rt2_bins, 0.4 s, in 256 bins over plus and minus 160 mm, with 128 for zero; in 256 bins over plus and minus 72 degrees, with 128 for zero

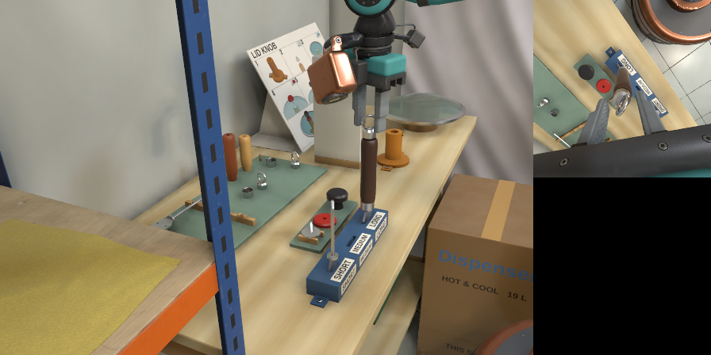R 469 185 229, 0 0 -100, -99 17 0, 37. Camera -19 897 545, 66 -61 -44, -70 -71 -6

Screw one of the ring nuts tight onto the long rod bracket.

0 128 128 128 128 128 213 168
